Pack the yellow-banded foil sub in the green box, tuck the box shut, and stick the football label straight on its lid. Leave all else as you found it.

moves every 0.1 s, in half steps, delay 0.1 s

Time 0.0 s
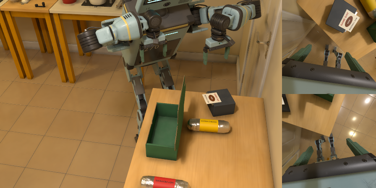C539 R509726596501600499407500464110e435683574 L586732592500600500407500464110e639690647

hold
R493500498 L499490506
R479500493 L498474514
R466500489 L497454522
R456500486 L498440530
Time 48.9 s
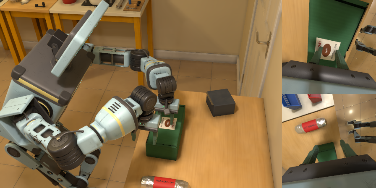C539 R495734464497600500403497525070e434694420 L518763516499600500403499525042e490721587

L500506500496500485500
L501496502497500490500
L502488506
L507486522
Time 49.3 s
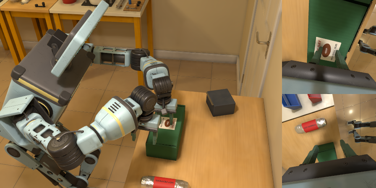C539 R495734464497600500403497525070e434694420 L518763516507600498403507525042e491721590

L509494534
L507510528
L502520512
L501516502502500509500
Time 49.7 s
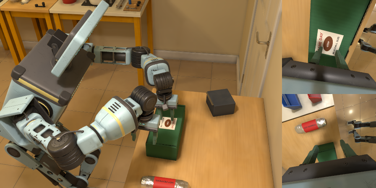C539 R495734464497600500403497525070e434694420 L520762521507600498403507525042e492722595

L500506500505500516500
L500488500e499484486
L500466503500500500538
L494438518498500494500
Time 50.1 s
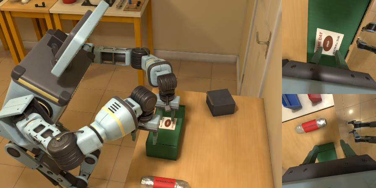C539 R495734464497600500403497525070e434694420 L520762522500600500403500525042e491721592

L485424535498500494500e504446543
L478422559e501426568
Re500500500 L473428578e495424583
L471436579e488438584
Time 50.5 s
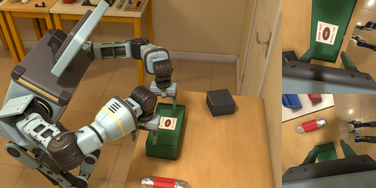C539 R495734464497600500403497525070e434694420 L516745531504600499403504525080e491706607

L475444571e486458570
L481460551e487470548
L488474533e488468530
L494488515e493478513
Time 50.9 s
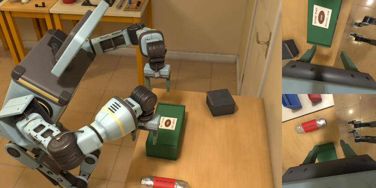C539 R495734464497600500403497525070e434694420 L512735544504600498403504525080e489699617

hold
L500500500
hold
hold
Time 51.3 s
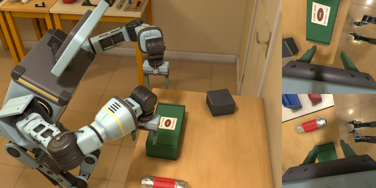C539 R495734464497600500403497525070e434694420 L511733546503600499403504525080e488696619

L500500500
hold
hold
hold
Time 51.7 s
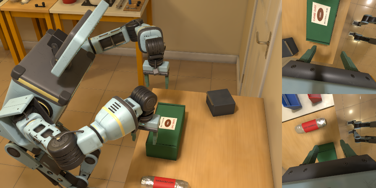C539 R495734464497600500403497525070e434694420 L511733546503600499403504525080e488697619

hold
hold
hold
hold
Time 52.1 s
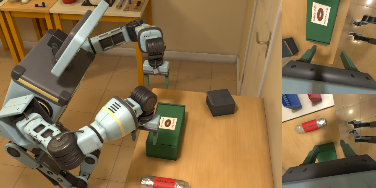C539 R495734464497600500403497525070e434694420 L511733546503600499403504525080e488697619

done
